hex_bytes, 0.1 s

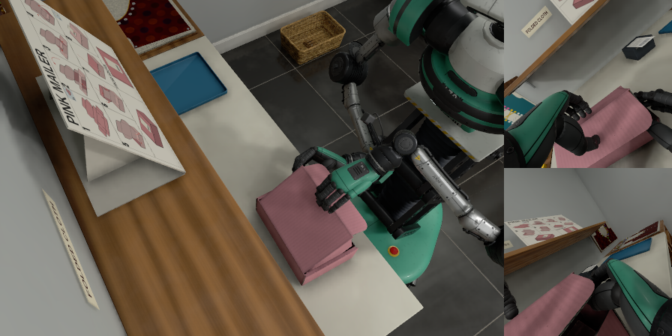R 137 967 556, -79 14 -60, -61 -34 72, 0, tips 16 39 125, 19 56 126, 4 52 124, -12 46 120, -28 51 109. L 205 914 466, -22 97 -10, 88 24 42, 44, tips 15 -17 124, 21 -76 125, 4 -76 125, -13 -77 121, -27 -79 110. Base. Camera 1884, 1 86 51, 100 -1 0

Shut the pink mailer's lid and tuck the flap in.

7F98067BB80D8027EFF8F7FD7F380380081180280080C80180080D7FF80080E8008008008008008008008D5800800800800800800800800800800800800800800800800800800
